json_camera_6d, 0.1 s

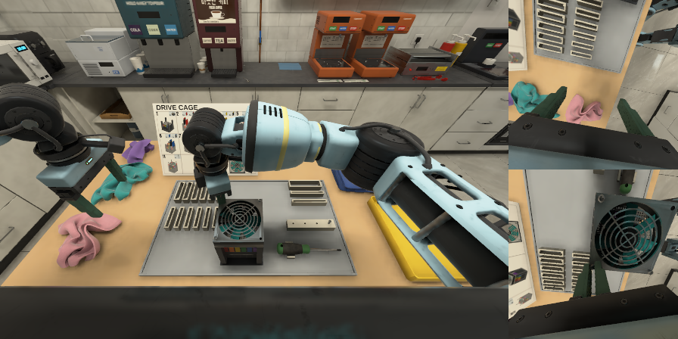R -90 76 477, 0 69 72, 33 68 -65, 8. L -347 57 421, -1 70 72, -1 72 -70, 93. Base. Head 0 46. Camera 587, 0 -69 -72
{"right": {"position": [-0.090, 0.076, 0.477], "rotation": [0.944, -0.234, 0.231, 0.329, 0.683, -0.652], "gripper": 0.008}, "left": {"position": [-0.347, 0.057, 0.421], "rotation": [1.000, 0.014, 0.000, -0.010, 0.717, -0.697], "gripper": 0.093}, "base": [0.000, 0.000, 0.000], "head": [0.002, 0.803]}

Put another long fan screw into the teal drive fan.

{"right": {"position": [-0.090, 0.078, 0.478], "rotation": [0.983, -0.131, 0.131, 0.186, 0.710, -0.679], "gripper": 0.000}, "left": {"position": [-0.347, 0.057, 0.421], "rotation": [1.000, 0.014, 0.000, -0.010, 0.717, -0.697], "gripper": 0.093}, "base": [0.000, 0.000, 0.000], "head": [0.004, 0.803]}
